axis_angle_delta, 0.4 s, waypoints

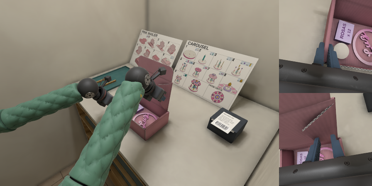R 837 22 158, 66 10 -74, 11 -99 -4, 26. L 711 212 62, 64 5 -77, 8 -100 0, 9. Base. Camera 429 -380 589, 48 66 -58, 80 -60 -3

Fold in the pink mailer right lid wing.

right position: -8.5 -1.4 -1.0; rotation: 0.71 0.35 0.62 4.9; gripper: 2.6
left position: -0.1 -0.1 0.1; rotation: 0.08 0.06 -1.00 0.6; gripper: 0.1
base: 0.0 0.0 0.0
